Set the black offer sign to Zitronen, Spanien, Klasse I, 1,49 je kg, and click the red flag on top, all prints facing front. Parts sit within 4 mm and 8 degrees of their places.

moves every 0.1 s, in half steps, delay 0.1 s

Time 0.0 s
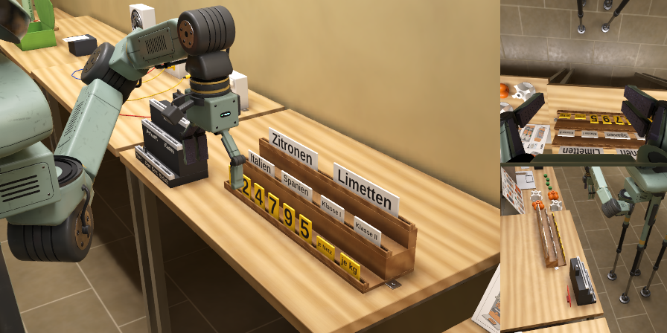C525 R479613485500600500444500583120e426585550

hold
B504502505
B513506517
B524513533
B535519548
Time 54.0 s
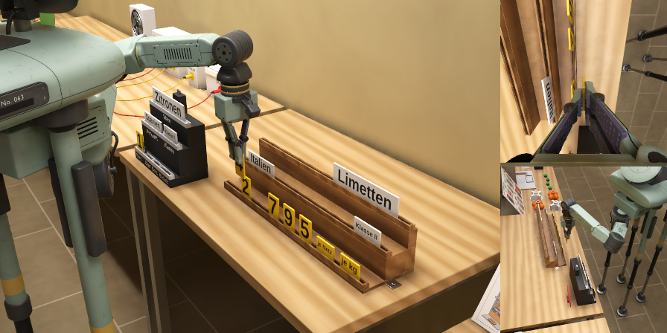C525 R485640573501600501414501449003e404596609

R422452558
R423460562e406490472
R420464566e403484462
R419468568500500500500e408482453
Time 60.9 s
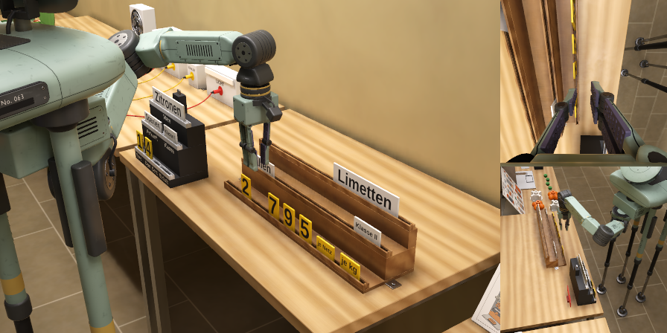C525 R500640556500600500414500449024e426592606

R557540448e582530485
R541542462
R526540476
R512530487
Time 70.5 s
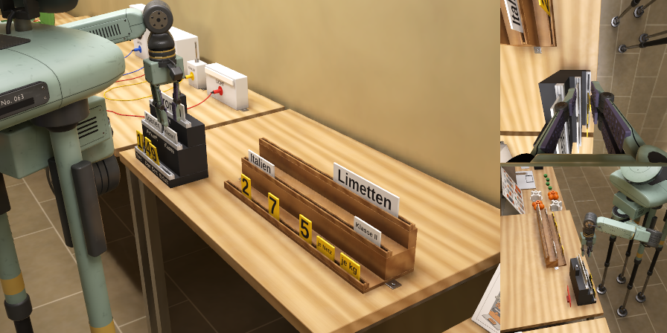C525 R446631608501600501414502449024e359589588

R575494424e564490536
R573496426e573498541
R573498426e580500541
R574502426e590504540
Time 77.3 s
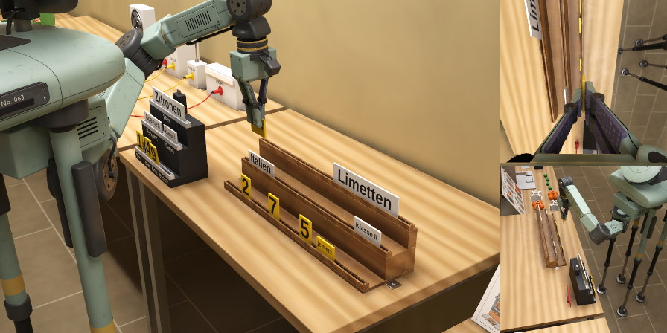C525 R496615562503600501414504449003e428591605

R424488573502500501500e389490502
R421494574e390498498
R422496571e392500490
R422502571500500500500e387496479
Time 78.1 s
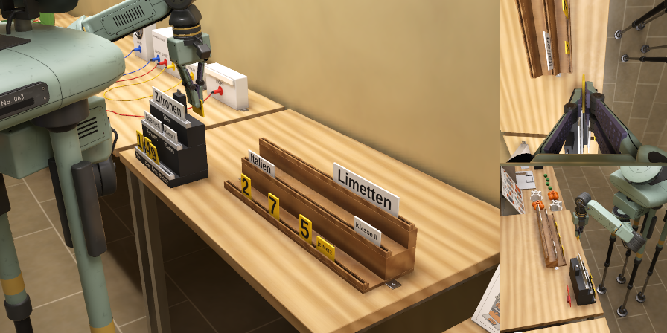C525 R461615594505600502414506449003e379592602

R425540563e416516460
R430552560e422520460
R436564554501498498500e431526460
R447576543e439520459
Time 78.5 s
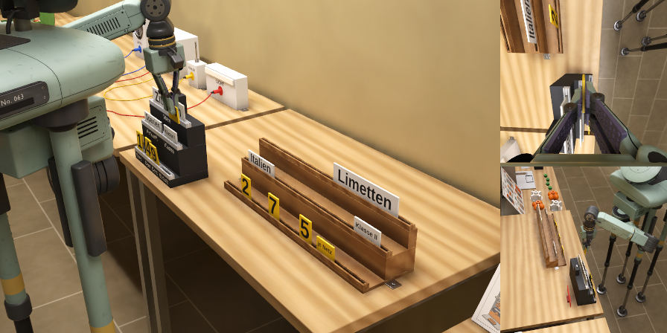C525 R443627609506600502414506449003e357597591

R457586533e451526469
R471584520
R484578510
R493568504
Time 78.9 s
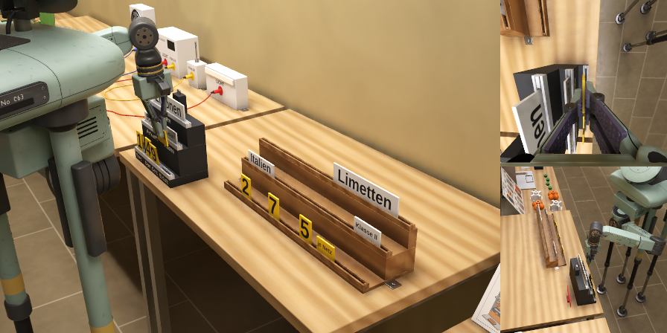C525 R437643614506600502415507449003e350603587

R498552499
R499534498
R501520498
hold
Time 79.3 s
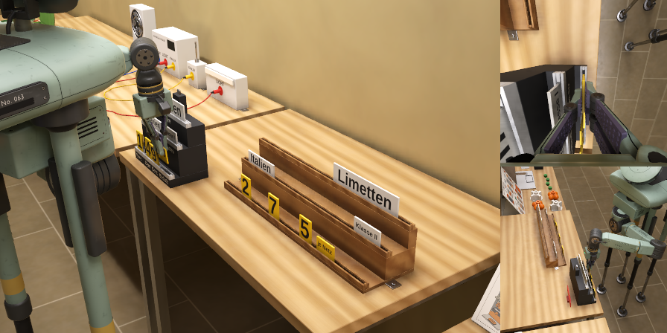C525 R436654614506600503415507448003e347609587

R500502500
R500500500
hold
R500502500
R500510500
R500518500
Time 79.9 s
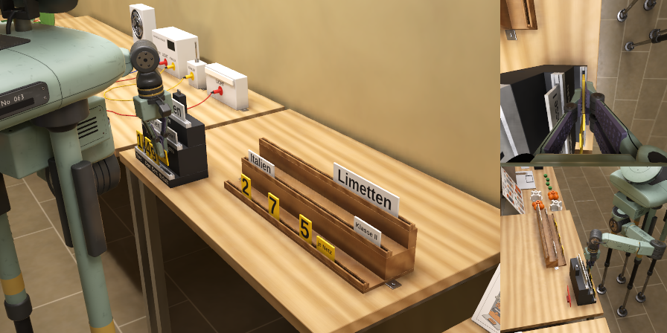C525 R436655614506600503415507448003e347610587

R502524501
R502524501
R502520501
R500518500
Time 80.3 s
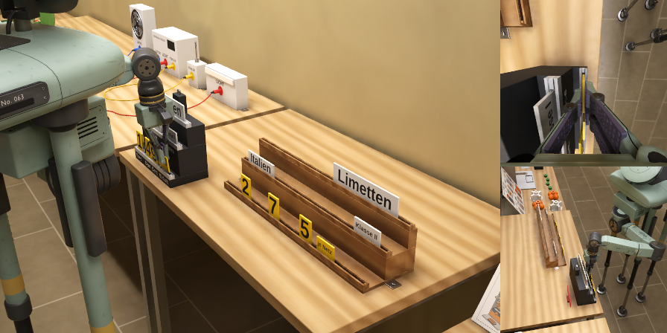C525 R436661614506600503415507448003e347613587

R500516500
R500514500
R500510500500500500500
hold
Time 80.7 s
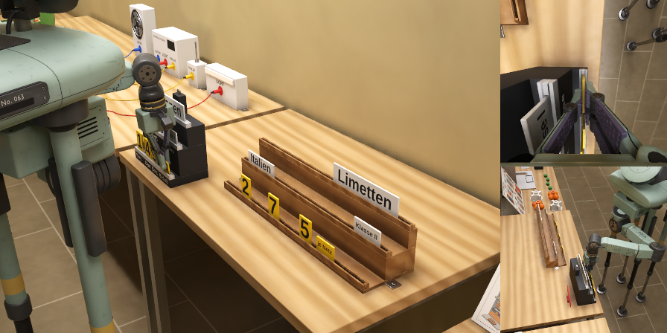C525 R437663614506600503414507449003e347614588

hold
R499500502500500500510
R499500502500500500503
hold
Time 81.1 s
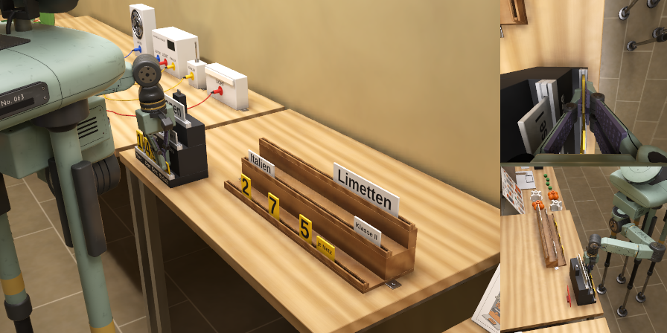C525 R437664614506600503414507449005e347614587

hold
hold
hold
hold
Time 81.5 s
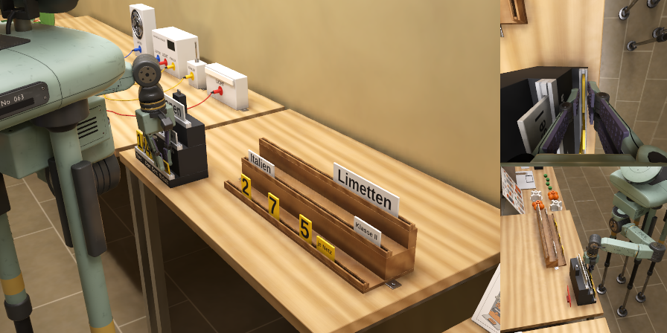C525 R437664614506600503414507449011e347614587

hold
hold
hold
R500492500
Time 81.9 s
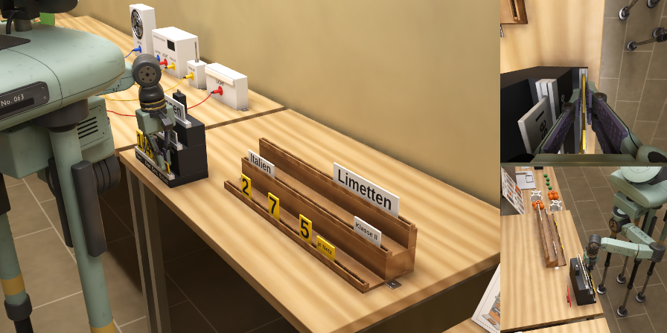C525 R437664614506600503414507449008e347614588

R500480500
R500466500
R499456498
R495444496
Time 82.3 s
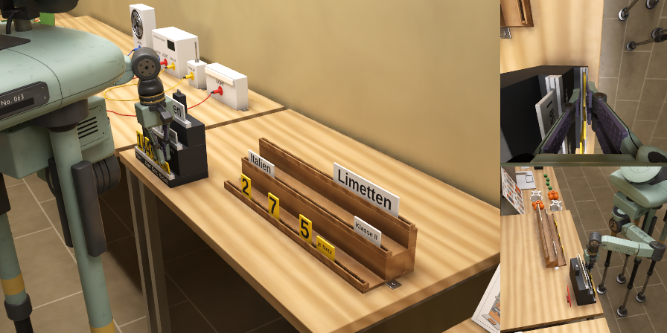C525 R437658614506600503414507449008e347612587

R489432497499500502500
R487418500
R488404505497502503522
R494396513497502503500
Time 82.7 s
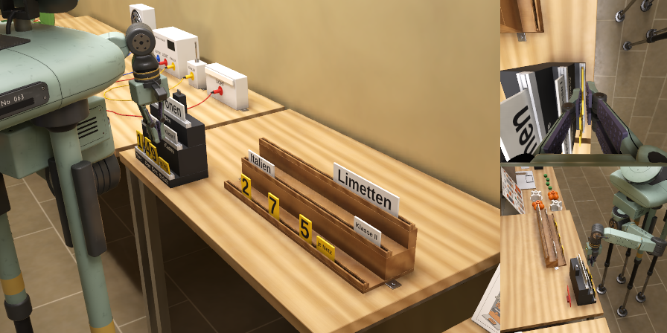C525 R434641614506600503414506449008e347605586

R499398523497500503500
R506404535498500506500e541442508
R513408548498502506500e554442516
R521418563498502506500e565452526
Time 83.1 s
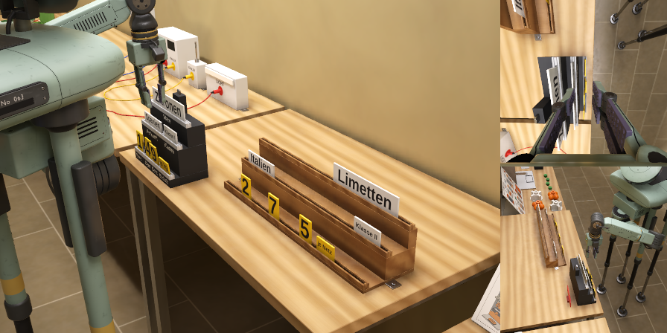C525 R434619620502600501414503450030e354594587

R529434576499502504500e576460531
R537454586499502504500
R539476591498500506500
R540504596500500506500
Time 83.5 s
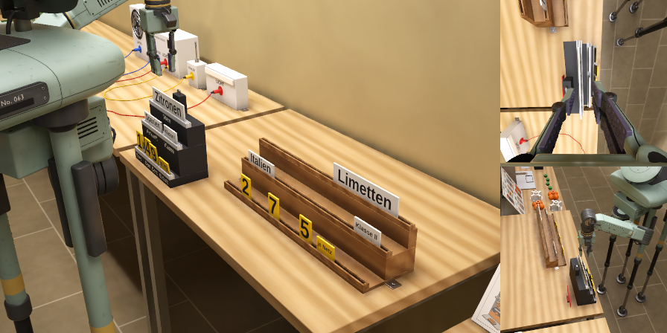C525 R441606637499600498413499451030e371585593

R541530594500502506500
R537554584
R532574574501500504500
R523590561500500506500
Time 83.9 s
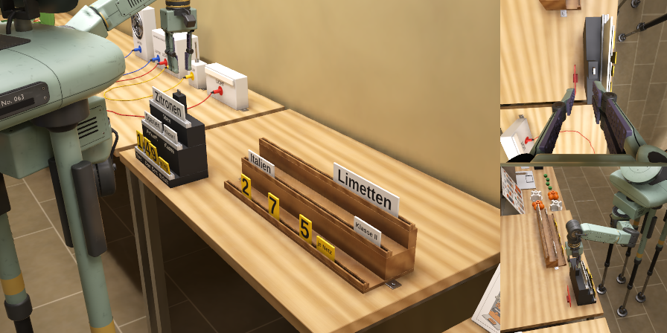C525 R449613655496600496413495452030e388587602

R517602549501502504500
R510608534501502504500
R503606524
R500598515501500502500
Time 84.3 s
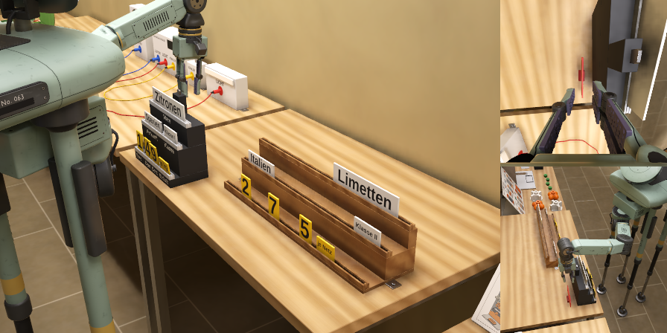C525 R453634665492600495412491453030e394597608

R498586508499500502500
R496570501
R496556501
R496538499
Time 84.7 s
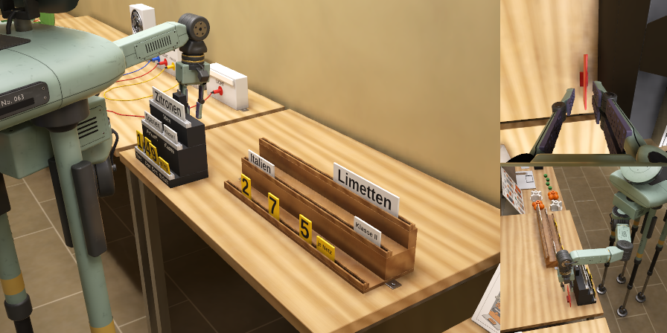C525 R452652666491599495412490453030e391606610

R498522499499502502500
R500508500
R500502500500500500500
hold
